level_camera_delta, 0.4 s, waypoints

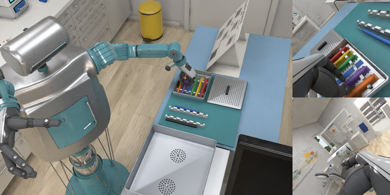R -271 527 344, 95 10 -30, -31 11 -94, 96, tips 15 -12 123, 21 106 124, 4 106 125. L 111 1196 1138, -17 98 7, -93 -19 33, 4, tips 15 -33 124, 15 -61 126, 6 -43 71. Base. Camera 1233, -7 75 66, 100 9 0

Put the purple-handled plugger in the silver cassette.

R500500500 L502504499507502522501t500501500i500500500m500500504 B500500500
